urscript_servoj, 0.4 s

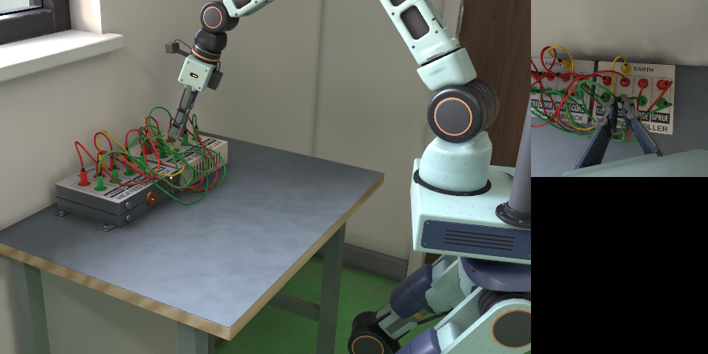R joints 25 33 13 92 -2 36 -16, 639 -145 118, 35 1 -94, 2 -100 0, 10. Torso joints 288. Base. Camera 200 1249 640, 15 -90 -40, -98 -18 3
servoj([0.4448, 0.5754, 0.2269, 1.6039, -0.0320, 0.6267, -0.2711])
rq_move(236)
set_torso([0.288])
set_base([0.000, 0.000, 0.0000])

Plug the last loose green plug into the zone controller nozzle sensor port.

servoj([0.4625, 0.5837, 0.2305, 1.6076, -0.0278, 0.6194, -0.2914])
rq_move(245)
